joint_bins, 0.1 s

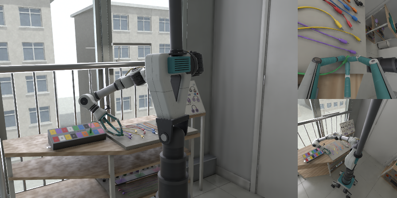R joints 83 7 -117 44 -71 110 67, 471 -104 50, -63 -36 -68, -73 58 36, 7, tips 0 -14 199, 5 4 198, -8 6 199. Torso joints 345. Base. Camera -628 870 533, 65 -74 -18, -75 -66 -1

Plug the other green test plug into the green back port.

131 123 123 132 126 126 123 0 128 128 128 128 128 128 128 128 128 128 128 128 128
